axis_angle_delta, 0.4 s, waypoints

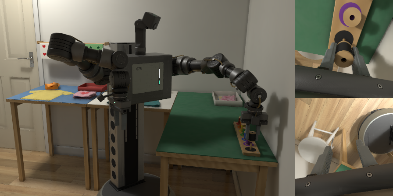R 389 -325 907, 0 0 -100, -100 0 0, 51. L 698 201 837, 0 0 -100, 70 71 0, 31. Base. Camera 1418 -881 1332, -80 55 -25, 56 83 1

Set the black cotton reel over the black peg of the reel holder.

left position: 0.0 0.0 -1.2; gripper: 2.2
base: 0.0 0.0 0.0
